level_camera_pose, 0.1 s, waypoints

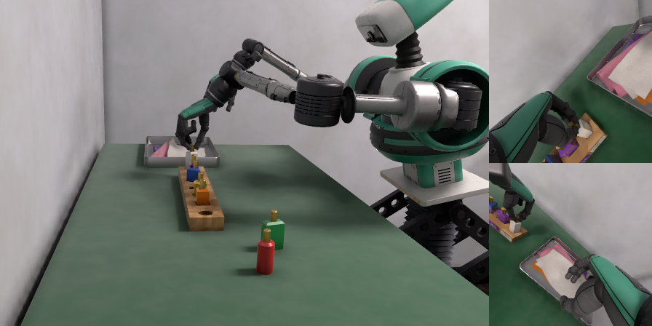R -66 200 1534, 1 100 0, -96 1 -29, 32, tips 15 23 124, 23 70 125, 7 70 125, -10 40 66, -21 39 60. L -129 270 1267, -2 100 -1, 100 2 -7, 3, tips 15 -36 124, 24 -53 125, 6 -56 125, -10 -43 56, -22 -42 51. Base. Camera 370, 1 24 97, 100 -5 0
R483550633501600500404501471032t500500500i500500500m500500500r500500500l500500500 L468568567498600499600502493003t500500500i500500500m500500500r500500500l500500500 B500500500

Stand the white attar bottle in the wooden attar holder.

Rt499499500r500499499l501500499 L468570567498600499600502493001t500491497i499504498m499506497r500501500
